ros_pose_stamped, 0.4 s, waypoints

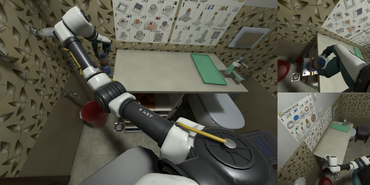R 682 -196 126, 0 0 -100, 52 -85 0, 51, tips 16 14 124, 24 80 125, 6 79 125, -10 42 56, -22 42 51. Base. Head -34 45. Camera 126 -47 474, 48 -39 -78, -55 -83 8
pose: {position: {x: 0.6818, y: -0.1963, z: 0.1255}, orientation: {x: -0.963, y: -0.270, z: -0.001, w: 0.001}}
gripper: {position: 0.0506}
thumb: {thumb_x: 0.0160, thumb_y: 0.0139, thumb_z: 0.1242}
index: {index_x: 0.0241, index_y: 0.0796, index_z: 0.1250}
middle: {middle_x: 0.0058, middle_y: 0.0794, middle_z: 0.1251}
ring: {ring_x: -0.0104, ring_y: 0.0422, ring_z: 0.0564}
little: {little_x: -0.0220, little_y: 0.0418, little_z: 0.0507}
base: {forward: 0.0000, left: 0.0000, turn_left: 0.000}
head: {pan: -0.594, tilt: 0.787}

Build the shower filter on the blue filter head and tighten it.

pose: {position: {x: 0.6813, y: -0.1969, z: 0.1265}, orientation: {x: -0.999, y: -0.055, z: 0.001, w: 0.001}}
gripper: {position: 0.0365}
thumb: {thumb_x: 0.0161, thumb_y: 0.0189, thumb_z: 0.1242}
index: {index_x: 0.0241, index_y: 0.0766, index_z: 0.1250}
middle: {middle_x: 0.0058, middle_y: 0.0763, middle_z: 0.1251}
ring: {ring_x: -0.0106, ring_y: 0.0424, ring_z: 0.0564}
little: {little_x: -0.0216, little_y: 0.0419, little_z: 0.0505}
